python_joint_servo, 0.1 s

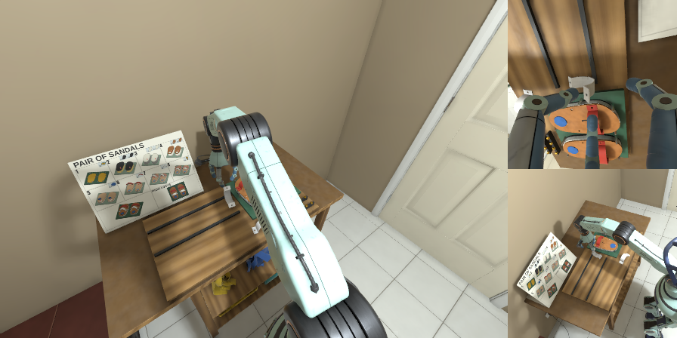R joints 29 51 60 4 71 29, 520 -301 115, -13 8 -99, 49 -86 -13, 69, tips 0 -32 147, 55 32 146, -28 16 146. Torso joints 278. Base. Camera 24 142 737, 46 -61 -65, -80 -60 0
arm.servo_j([0.513, 0.894, 1.042, 0.069, 1.244, 0.509])
arm.gripper.move(0.069)
arm.move_thumb(0.000, -0.032, 0.147)
arm.move_index(0.055, 0.032, 0.146)
arm.move_middle(-0.028, 0.016, 0.146)
torso.move(0.278)
base.move(0.000, 0.000, 0.000)

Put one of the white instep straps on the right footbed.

arm.servo_j([0.513, 0.924, 0.994, 0.064, 1.283, 0.668])
arm.move_index(0.054, 0.032, 0.147)
arm.move_middle(-0.027, 0.016, 0.146)
